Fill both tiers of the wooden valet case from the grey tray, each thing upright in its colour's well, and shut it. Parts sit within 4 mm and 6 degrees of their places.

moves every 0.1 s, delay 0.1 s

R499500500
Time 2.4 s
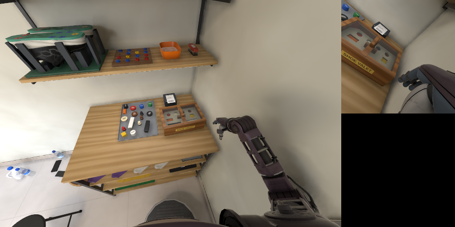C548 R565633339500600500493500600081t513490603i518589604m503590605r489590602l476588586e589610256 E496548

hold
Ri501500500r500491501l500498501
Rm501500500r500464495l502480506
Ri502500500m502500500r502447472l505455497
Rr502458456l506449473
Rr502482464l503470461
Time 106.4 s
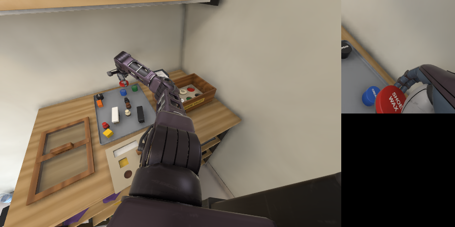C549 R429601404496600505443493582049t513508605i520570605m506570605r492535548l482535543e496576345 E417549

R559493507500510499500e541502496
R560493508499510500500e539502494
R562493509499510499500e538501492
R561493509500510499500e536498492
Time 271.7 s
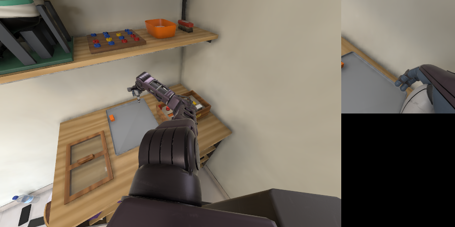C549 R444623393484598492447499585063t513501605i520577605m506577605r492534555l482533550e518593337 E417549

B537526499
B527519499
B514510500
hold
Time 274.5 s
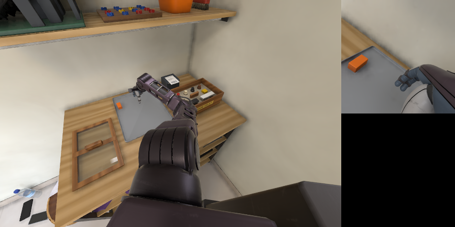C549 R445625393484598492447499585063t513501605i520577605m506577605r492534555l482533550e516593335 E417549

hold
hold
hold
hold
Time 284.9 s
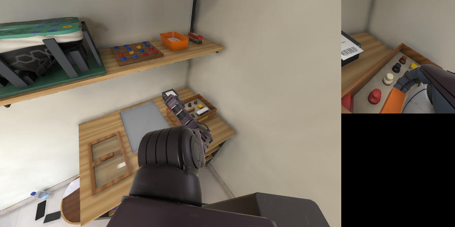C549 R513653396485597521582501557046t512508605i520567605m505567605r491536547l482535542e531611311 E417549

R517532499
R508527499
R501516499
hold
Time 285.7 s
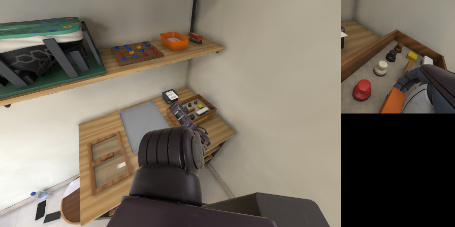C549 R521667396487597522585499552046t512508605i520567605m505567605r491536547l482535542e529613309 E417549

hold
R498499499
hold
R498499499
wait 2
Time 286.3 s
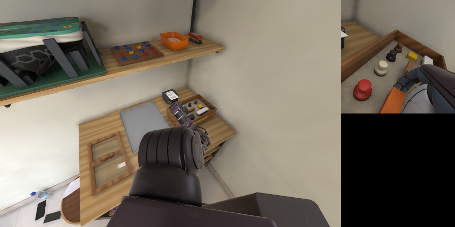C549 R520667396487597522585500552046t513509605i520567606m505567605r491536547l482535542e529613310 E417549

R498500500496500498500
R498501500492500496500t500514498i500493499
R498502501490499494500
R498502501491499494500
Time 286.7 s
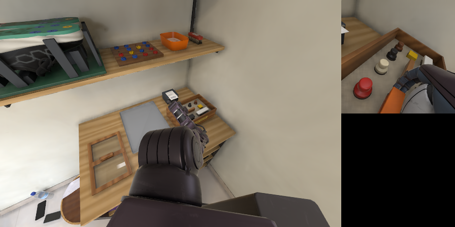C549 R520668396490598516585500552046t513509605i520567605m505567605r491536547l482535542e528613312 E417549

R498503500494500496500
R499503499
R499502500
R498501500
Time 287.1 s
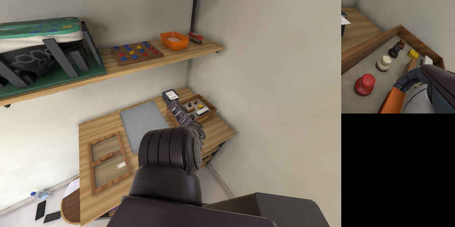C549 R520669396494599509585500553046t513509604i520567605m505567605r491536547l482535542e525611316 E417549

R498500500501499501500
R498500500502500502500
R500501498505500503500
R500502497508500505500
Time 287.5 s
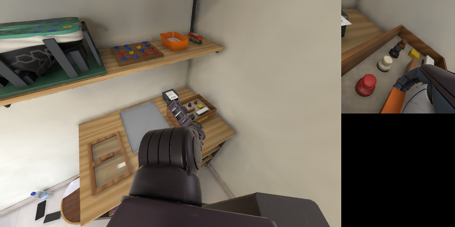C549 R520669397493599511585501553046t513509604i520567605m505567605r491536547l482535542e525611316 E417549

R501502496509500505500
R501502496509500505500t501511499i499495500m500495499e509503488
Rt500504500i500498500m500498500e506501493
Rt500499500i500501500m500501500
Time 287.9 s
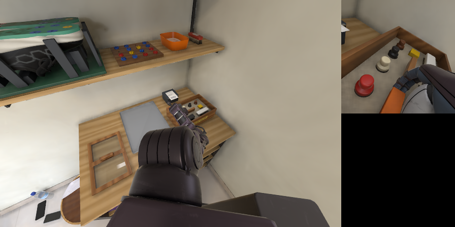C549 R520671396486597522585500553046t513508604i520567605m505567605r491536547l482535542e528613311 E417549

Rt500497500i500503500m500503500
Rt500496500i500505500m500505500
Rt500496500i500506500m500506500r500498502l500499503
Rt500499500i500504500m500504500r500499502
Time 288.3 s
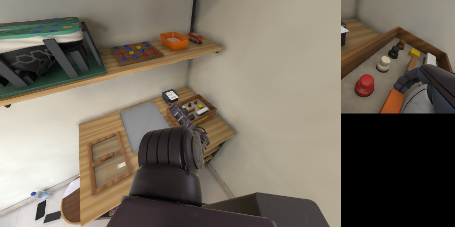C549 R520671396486596522585500553054t513505604i520571606m506571605r491536547l482535542e528613310 E417549

Rr500498505l501498505
Rl500499502
Rl500500501
Rr500500502l500500501
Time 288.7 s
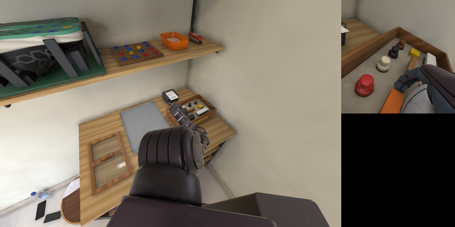C549 R520671396486596522585500553058t513504604i520574606m506574605r492534552l481533547e528613310 E417549

hold
Rr500500502
Rr500500502l501500501
R499492499l501500501
R498479498r500500501l500500501
R492467494t500511500i500489500m500489500l500500502
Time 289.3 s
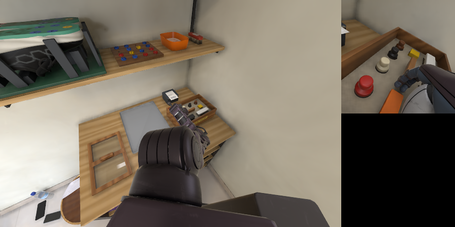C549 R520669396486596522585500553058t513504604i520574606m506574605r492534555l482533549e529613310 E417549

R483459489500499500500t500505500i499499500m500498500l500500501
R474462483500495501500t500503500i500498500m500497500
R468473479500488501500t500504500i500495500m500495500e511499492
R462486475500483501500t500504500i500496500m500495500e511500489
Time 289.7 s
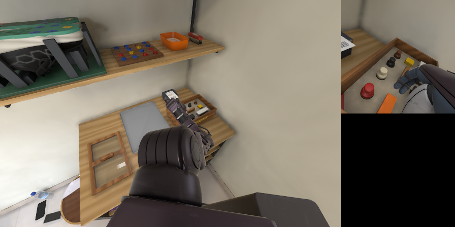C549 R513655391484596522583501556047t513510605i520570606m506569606r492534555l482533550e532613308 E417549

R457496473500480501500t500504500i500495500m500496500e506503488
R452503470500480501500t500503499m500498499e501506488
R451507469500481501500t500508499i499495499m500495499r500500499l500500499e498507489
R450508468500482501500t500501500i500498500m500498500r500500501l501500500e495508490
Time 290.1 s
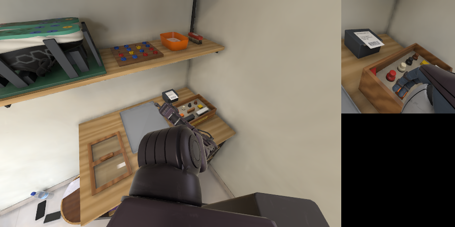C549 R496653381479596518566501575036t513515604i520564606m506563605r492534555l482533550e535614303 E417549

R451508469500482502500i500501500m500501501r500500501e493508492
R451508469500483502500i500502500m500502500l500500501e492507494
R451509469500482502500i500501500
R451509468500482501500
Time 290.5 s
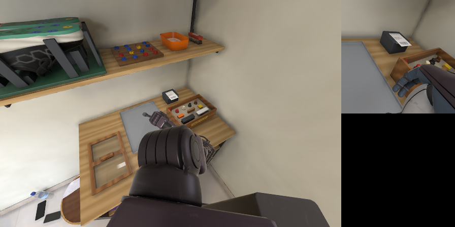C549 R477657369473596512546502589035t512516604i520563605m506563605r492534556l482533550e533617300 E417549

R451509469500482501500
R451508469500483501500r500500499
R451508469500482502500e484506501
R451509469500482502500e484505503
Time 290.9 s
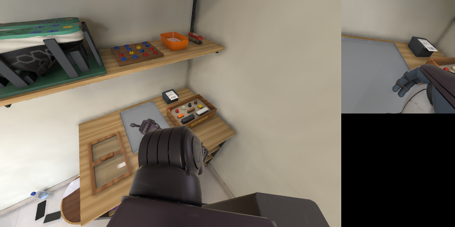C549 R458660356470595506523502597035t512516604i520564606m506563605r492534556l482533550e527620298 E417549

R451509469500482501500e481505503
R451508469500483501500e478506502
R451508468500482501500e476505502
R452508469500482502500e475505502
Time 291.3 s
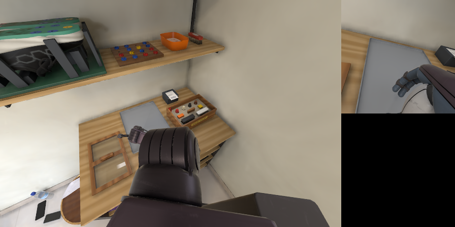C549 R439664344468595498499501600035t513516604i520564606m506563605r492534555l482533550e519623299 E417549

R452508469500482502500e474504502
R451508469500483502500e471504502
R451508469500482501500
R453508470500483501500
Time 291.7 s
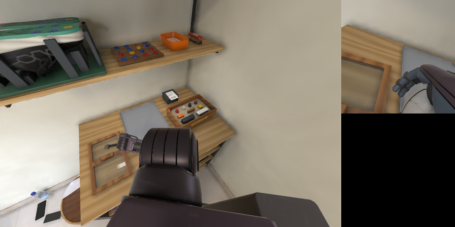C549 R420667332468594491476501597035t513516604i520564606m506563605r492534555l482533550e509625299 E417549

R456508472500484501500
R462506476500486501500
R472504482500490501500
R481503487500493501500
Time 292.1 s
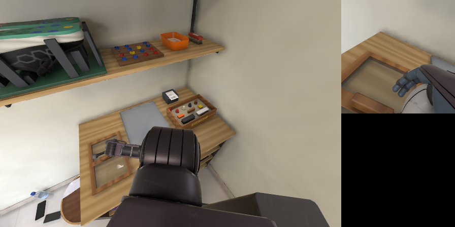C549 R404670322470594485456500590035t513516604i520564606m506563605r492534555l482533550e497625299 E417549

R487502490500495501500
R492501493
R496500496500499500500
hold
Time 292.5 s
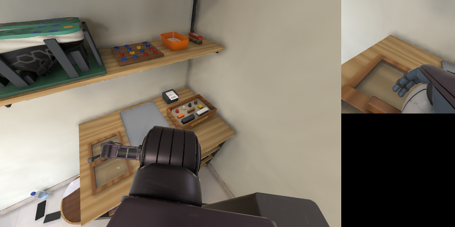C549 R399671318470594483451500587035t513516604i520564606m506563605r492534555l482533550e492625298 E417549

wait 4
R501500499
hold
R501500499
hold
hold
hold
R500511500500499500500
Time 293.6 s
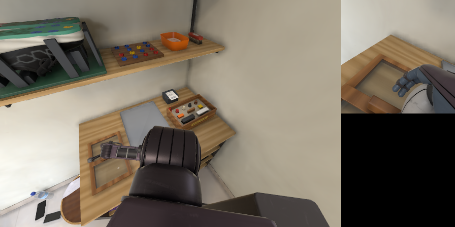C549 R399671318470594483451500587035t513516604i520564606m506563605r492534555l482533550e492625298 E417549

R500522500
R500526500
R500521499
R500513499
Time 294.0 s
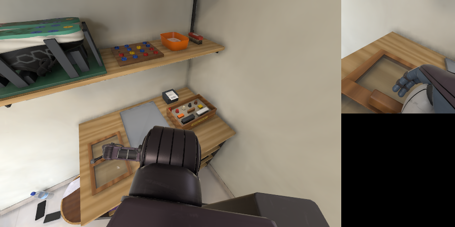C549 R399678318470594482450500587035t513516604i520564606m506563605r492534555l482533550e491625297 E417549

hold
hold
Rt500505500i500494500m500496500
hold
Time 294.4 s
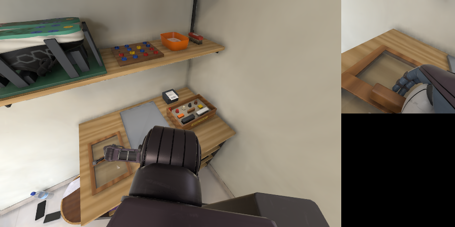C549 R399681319470594483450500587035t513516604i520564606m506563605r492534555l482533550e490626296 E417549

Ri500494500m500496500
Rt500504500i500494500m500496500
Ri500494500m500496500
Rt500504500i500494500m500496500
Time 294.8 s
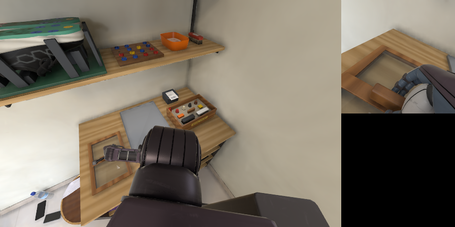C549 R399681319470594483450500587024t513521604i520556606m506558605r492534555l482533550e490626296 E417549

Rt500504500m500496500
Rt500504500i500499499m500496500
Rt500502500m499500500
Rt501508498i499493498m499496499l501500499
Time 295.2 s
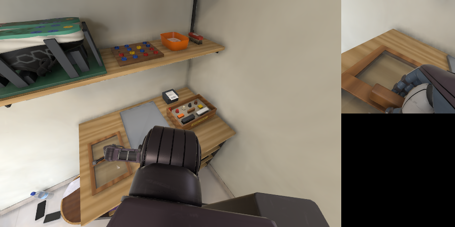C549 R399681319470594483450500587017t513524605i520553606m506554605r492534555l482533550e490626296 E417549

Rt501516495i498488497m499492497r500500498l501500498
Rt502522491i498485495m500488495
Rr500500497l500500498
Rt502523491m500488495l500500498
